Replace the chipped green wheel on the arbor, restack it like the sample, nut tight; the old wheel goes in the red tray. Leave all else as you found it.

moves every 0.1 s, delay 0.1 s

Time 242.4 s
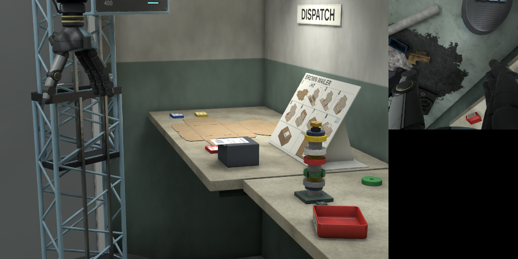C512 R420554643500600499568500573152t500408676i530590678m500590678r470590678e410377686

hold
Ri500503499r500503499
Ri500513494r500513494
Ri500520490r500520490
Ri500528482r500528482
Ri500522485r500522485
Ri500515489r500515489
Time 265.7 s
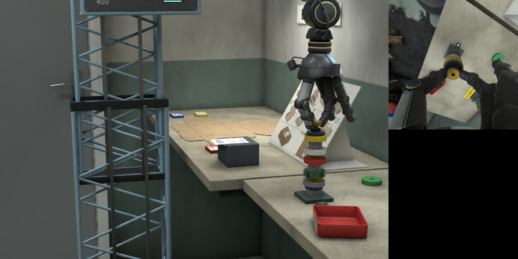C512 R580571630500600499567501574024t500476676i530596676m500522677r470605672e520403631

R500499500501451500500
R500500500501452500500
R500500500500453500500
R500499500500454500500
R500499500501455500500
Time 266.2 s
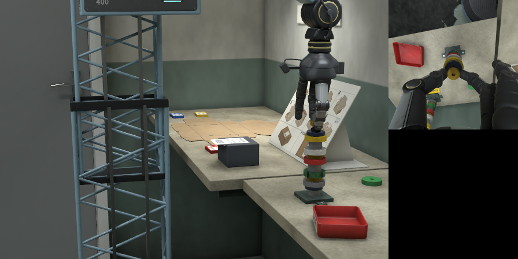C512 R580571630500600500491500600024t500476676i530596676m500523677r470605672e513408622

R500500500501455500500
R500500500500455500500e486513484
R499500500500455500500e483517481
R499500501501456500500e473530471
R500499500501468500500e474530473
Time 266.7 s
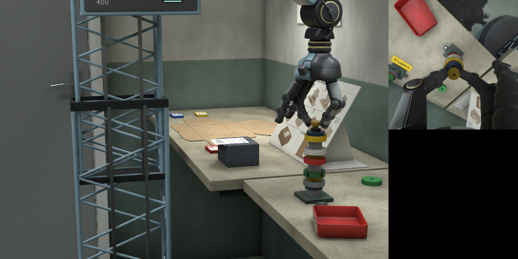C512 R580571631500600500419500559024t500477675i530596676m500524678r470605672e505415613

R500499499500486499500
hold
hold
R500500499500500500500
hold
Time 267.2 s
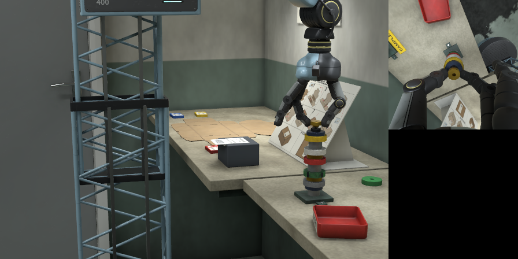C512 R580571630500600500405500533024t500477675i530596676m500524678r470605672e499423606

hold
hold
hold
R499500500500502500500t500506498i500499500m500489497r500502499
Rt500501500i500499500m500499500r500501500
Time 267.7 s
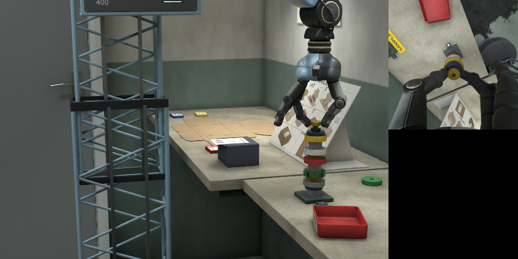C512 R580571630500600500405500532024t500477675i530596676m500524678r470605672e499423606

R499499500500503500500t500499500i500501500m500501500
R499499500500505500500i500501500
R499500500500512500500t500499500m500501500
R499500500500522500500
R499501501500534500500t500495500i500502499m500504500r500502499e520477521
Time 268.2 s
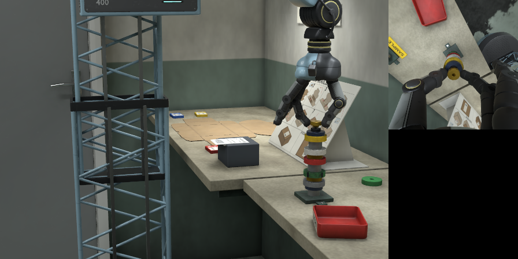C512 R580571630500600500413500550028t500474676i530597676m500526678r470605673e500421608

R499500501500542500500t500492500i500514492m500506500r500508494e529468531
R501498501499545500500t500492500i500517490m500504500r500510493
R500499500500545500500t500496500i500516490r500515488
R499500499500546500500i500514490
R499500499500547500500i500512491m500499500r500510492
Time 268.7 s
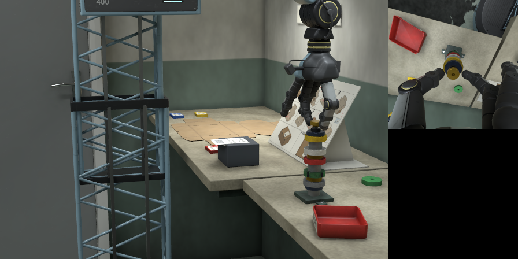C512 R580571630500600500478500598040t500467676i530615665m500531678r470618662e511409620

R500499501500547501500t500501500i500509493r500506495
R500499501500548501500
R499500500500549500500i500502498
R499500499499551500500r500503497
R500500500499552500500i500501499
